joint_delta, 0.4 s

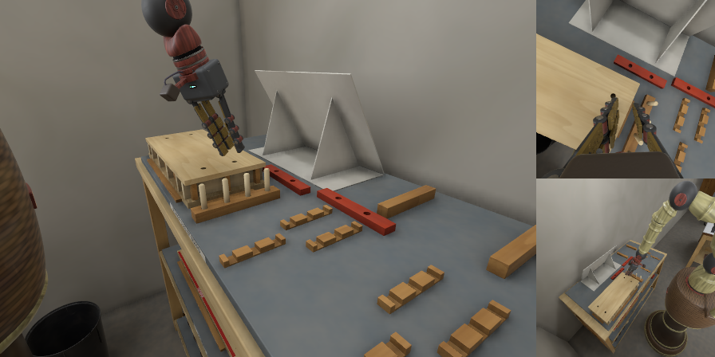R joints 6 15 47 102 1 -6 -22, 567 -53 144, 37 -4 -93, 24 -96 14, 28. Torso joints 414. Base. Camera 184 -571 321, 64 67 -38, 71 -70 -3

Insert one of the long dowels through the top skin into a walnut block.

R538567430432484679619500 B500500500
